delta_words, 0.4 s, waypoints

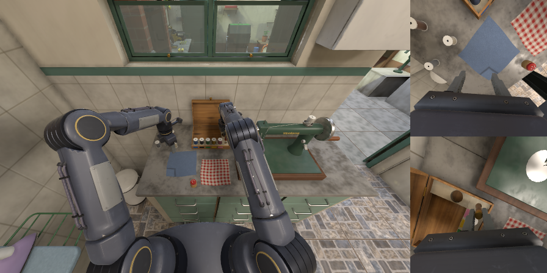R 141 647 618, 13 99 7, 49 -1 -87, 17. L -192 597 481, 0 100 -1, 63 -1 -77, 60. Base. Camera 739, 0 73 69, 100 0 0

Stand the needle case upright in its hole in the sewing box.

R down 27 away 1 tipaway 0 close 16 L right 0 tipaway 0 close 1 B500500499
